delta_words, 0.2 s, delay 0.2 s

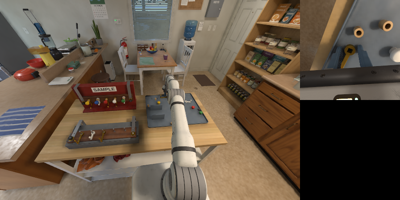R 181 712 827, 0 100 0, 63 0 -78, 34. Base. Camera 731, 0 68 73, 100 0 0

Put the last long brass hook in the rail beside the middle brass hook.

R right 0 tipaway 0 close 4 B500500500
